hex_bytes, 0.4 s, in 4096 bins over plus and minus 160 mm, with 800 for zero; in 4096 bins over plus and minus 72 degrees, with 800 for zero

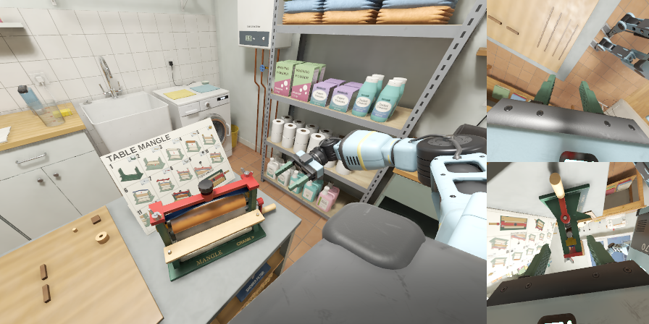R 146 435 473, -84 36 -41, 44 2 -90, 70. L -419 260 -97, 0 100 0, 89 0 -45, 47. Base. Head -36 37. Camera 588, 0 60 80, 100 0 0

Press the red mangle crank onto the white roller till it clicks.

7DC7FA7CA8008008005CA800800800800800800927800800800800800
